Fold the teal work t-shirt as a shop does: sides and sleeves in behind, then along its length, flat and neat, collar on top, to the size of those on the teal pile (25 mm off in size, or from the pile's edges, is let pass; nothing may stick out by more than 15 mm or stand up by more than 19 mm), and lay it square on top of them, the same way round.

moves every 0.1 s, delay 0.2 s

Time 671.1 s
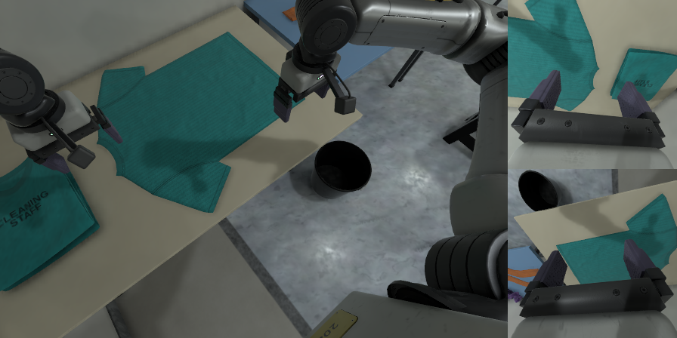C566 R526600332500600500420500440094e607566331 L423599304500600500420500440094e393562228 E463566

hold
R501502505 L503502500
R503504512500500500494 L508505499500500500494
R506509523 L515509498
R509513532500500500491 L521513497500500500488
R510518539 L526519497
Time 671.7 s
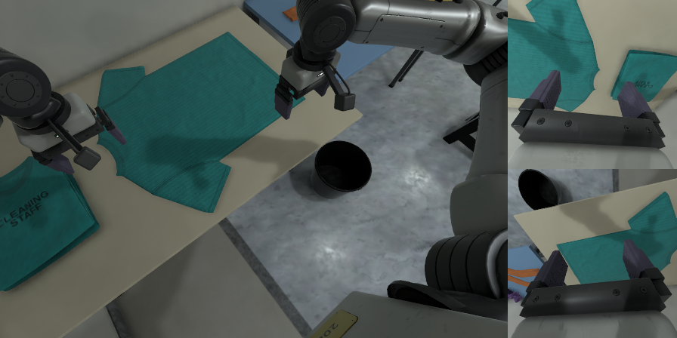C566 R527601335500600500420500440088e607566331 L425600303500600500420500440094e394562228 E463566

R511522544500500500494 L530523497500500500483
R511525546 L531526497
R511527545501500500495 L530528497500500500494
R511529542 L528530496
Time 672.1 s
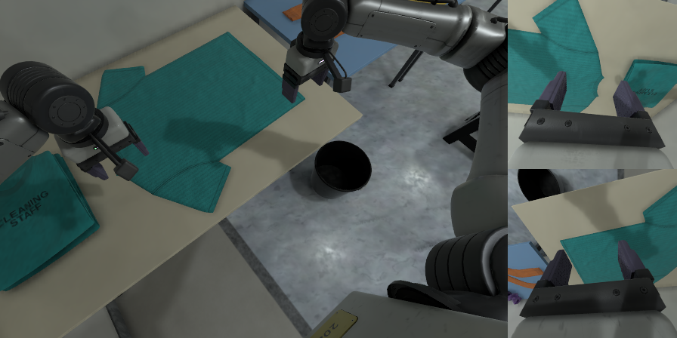C566 R531609351500600499420500440077e609569330 L436608302500600500420500440077e395566231 E463566

R510531540501500500494 L527531496500500500495
R509532538 L525532497e509516510
R508533536500500500495e489507505 L524534498500500499494e509516509
R508535533 L522534498
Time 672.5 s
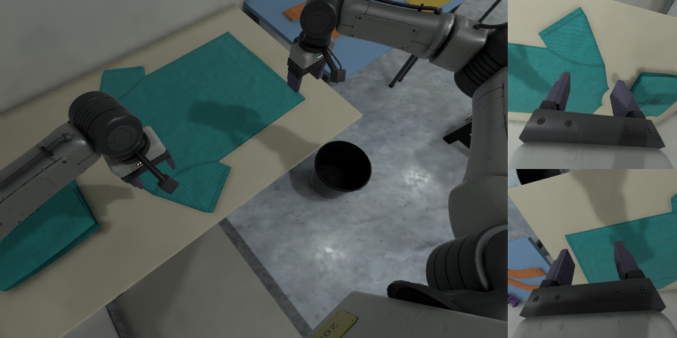C566 R535621369500600500420500440066e608573330 L448621300500600500420500440066e398573235 E463566

R507535531501500500494 L521536497500500500495
R506537529 L519536497
R505537526501500500495 L518537498500501500495
R505538524 L516538498
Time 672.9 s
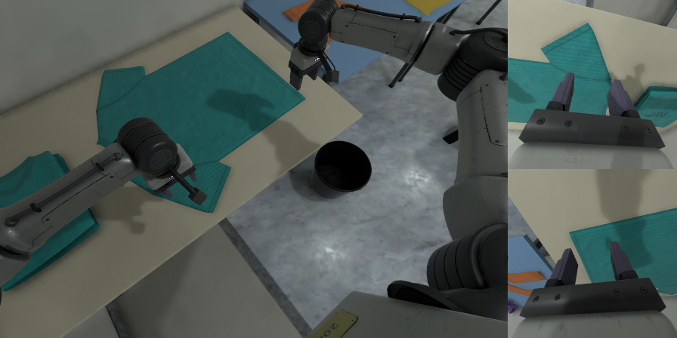C566 R539635382500600500420500440055e603577332 L457635299500600500420500440055e402581238 E463566

R504538522 L514538498
R504540519 L513540498
R502542517 L511542498e512522503
R502543514 L510542498e512521502
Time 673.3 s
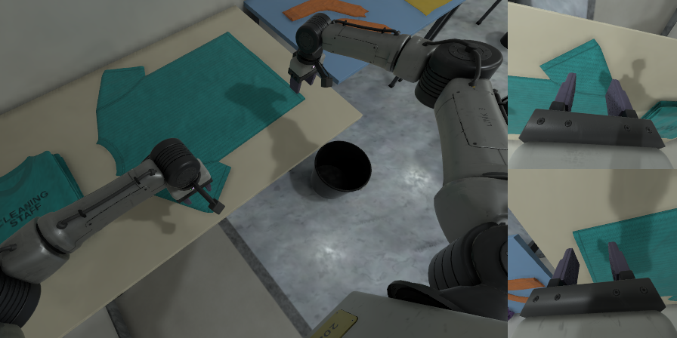C566 R541651392500600500420500440050e596583334 L463651299500600500420500440050e407591241 E463566

R501540511 L507539499e511520501
R501534507 L506533499e509518500
R500525505 L504524500
R500514503 L502514500
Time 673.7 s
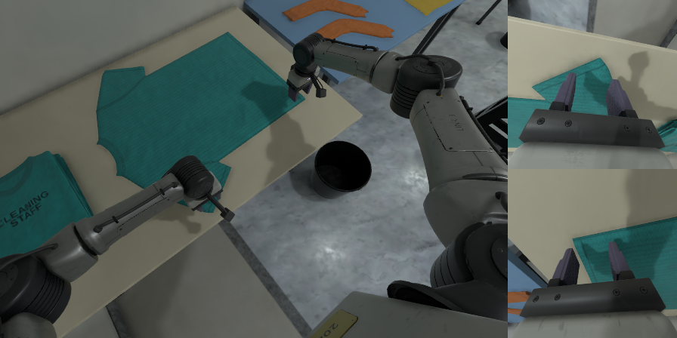C566 R542668397500600500420500440050e587592335 L467668298500600500420500440050e412600241 E463566

hold
R499501500
hold
hold
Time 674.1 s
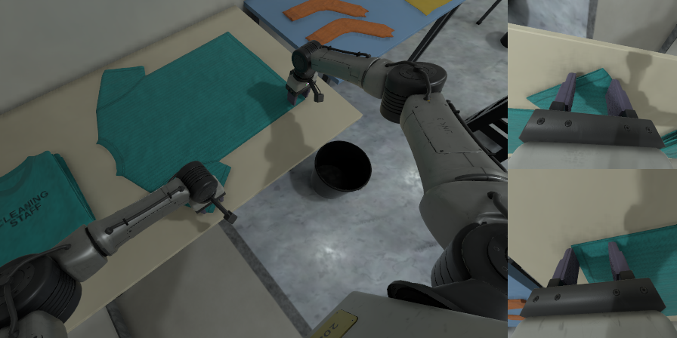C566 R543673398500600500420500440050e583596335 L468673298500600500420500440050e414604241 E463566

R500502500 L499501500
R500504500 L499504501
R499506500 L499506501
R499506500 L499506501
R500504500500500501500 L499504501501499500500
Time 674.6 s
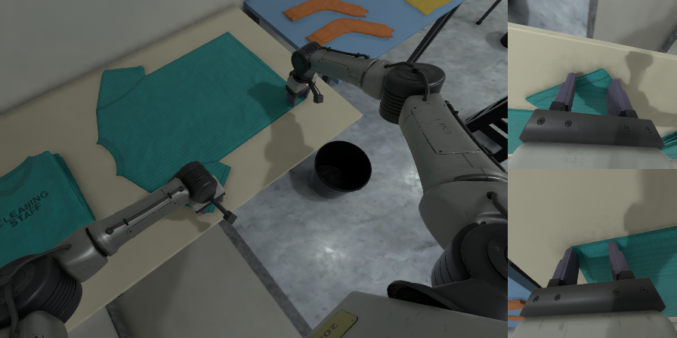C566 R542674398500600500420500440050e583596335 L468674298500600500420500440050e414604241 E463566

R500502500
L500500500500500500500
hold
L500500500
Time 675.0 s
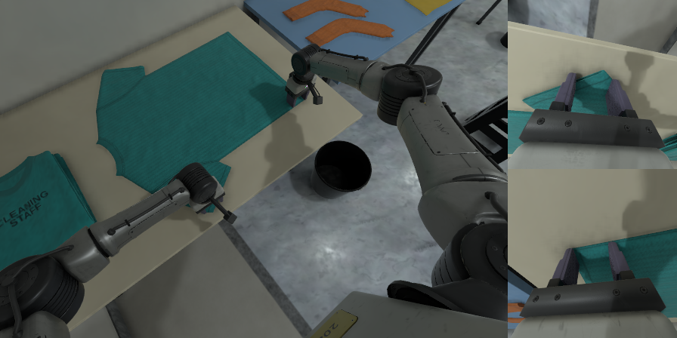C566 R542676398499600500420500440050e582597334 L467676298500600501420500440050e414605241 E463566

L500501500
R500502500 L500503500
R500503500 L500503500
R500504499 L500504500
R500504499 L500504500
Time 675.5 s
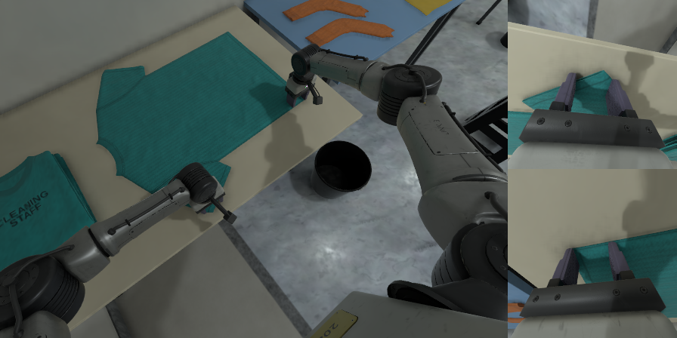C566 R542676398500600500420500440050e582597334 L467676298500600500420500440050e414605241 E463566

L500504499
hold
hold
hold
R500503498499500500490 L500503498500500500490
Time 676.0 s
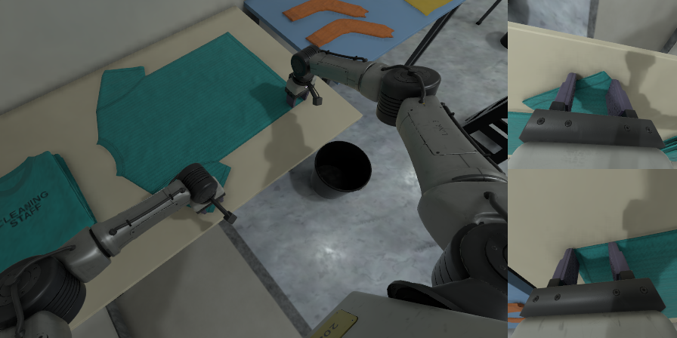C566 R542676398500600501420500440050e582598334 L467676299500600501420501440050e415605241 E463566

R500503498499500500490 L500503498499500500490
R500503499499500500490 L500503499499500500490
hold
L500504498500500500490
L500503498500500500503
R500503497500500500496 L500503498499500500496
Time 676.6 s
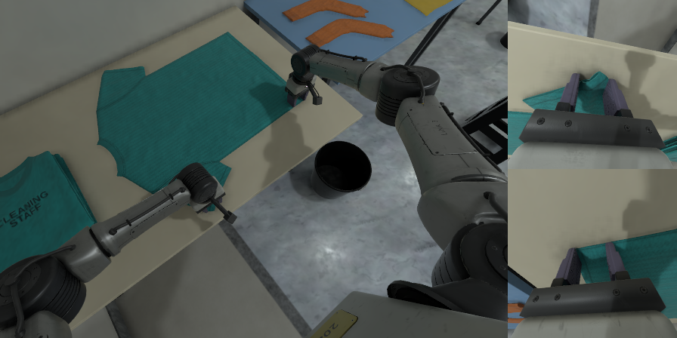C566 R542676399500600500420500440040e581598334 L468676299500600501420501440041e415605241 E463566

hold
L500504498
R500504498
hold
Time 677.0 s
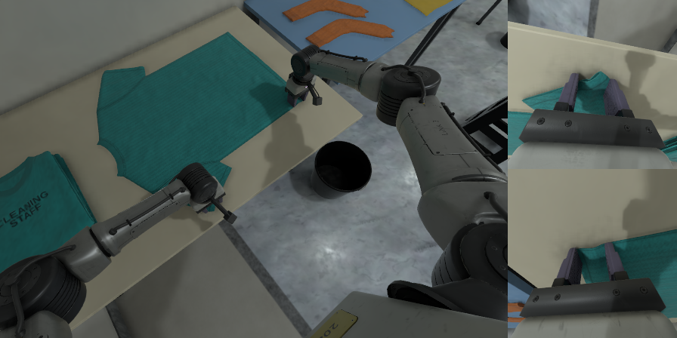C566 R542676399500600501420500440039e582598334 L468676299500600500420501440043e415606241 E463566

L500503497
R501504498499499500492 L500503497500499500492
hold
R500503497499500500500 L499504498
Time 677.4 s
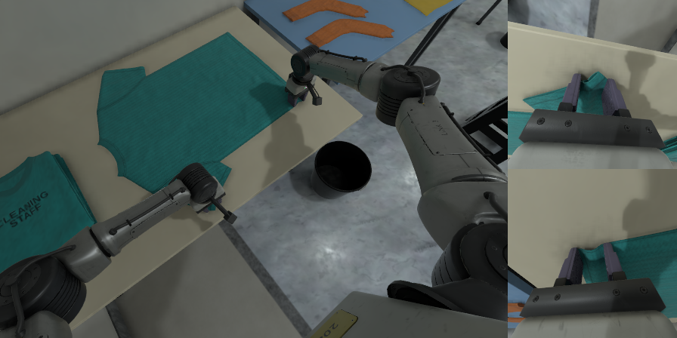C566 R542676399500600501420500440032e582598334 L468676299500600501420501440033e415606241 E463566

hold
R500504497499500500494 L500504498499500500494
hold
L500503497
R500503497
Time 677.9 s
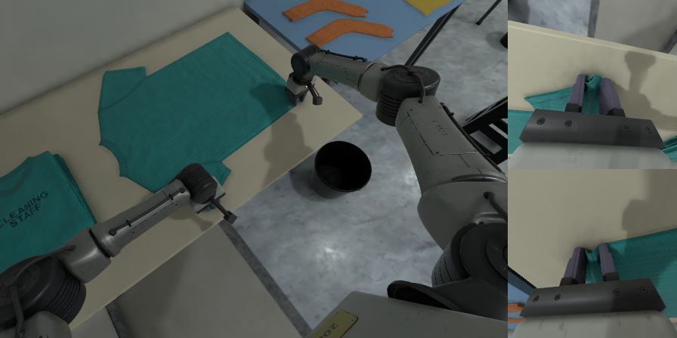C566 R542676399499600500420500440023e581598334 L467676299500600501420501440024e415606241 E463566

R500503498500500500493 L500504497499500500493
hold
hold
L500503498
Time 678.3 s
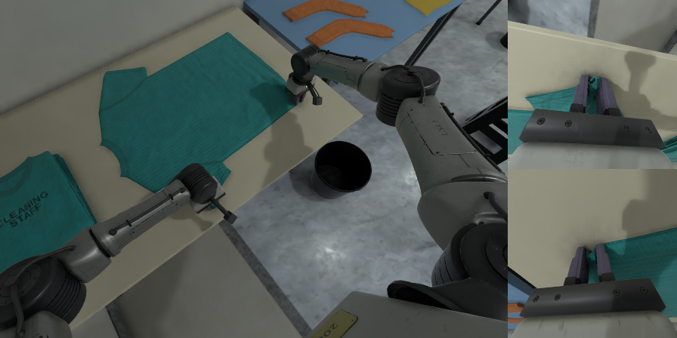C566 R542676399499600501420500440017e582598334 L468676299500600501420501440017e415606241 E463566

R501503498499500499494 L500503498500500500493
L500504498
hold
R500504497
R500504497500500500495 L499503497499500501496
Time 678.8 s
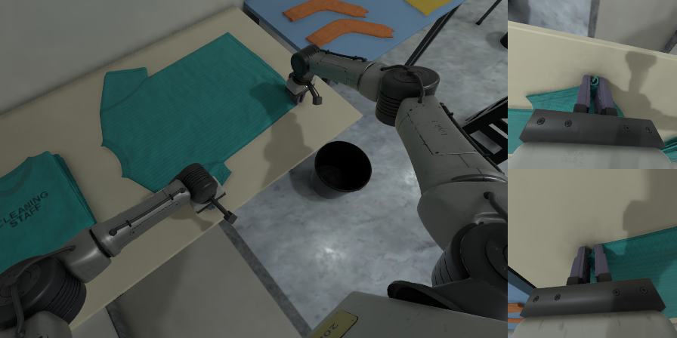C566 R542676399500600500420500440012e581598334 L468676299501600501420501440011e415606241 E463566

hold
L500504497499500500500
hold
hold
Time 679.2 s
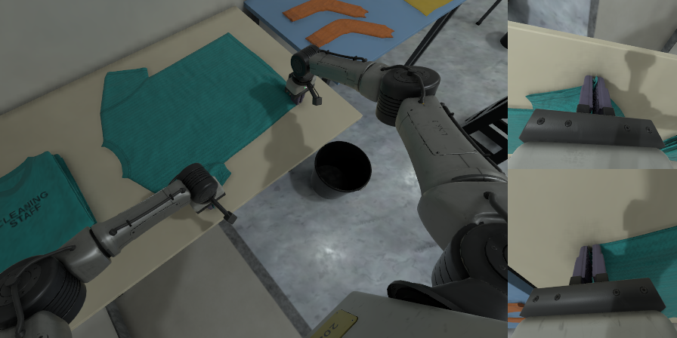C566 R542676399500600501420500440006e582598334 L468676299500600501420501440005e415606241 E463566

R501504498499500500490
hold
L500503497
hold
hold
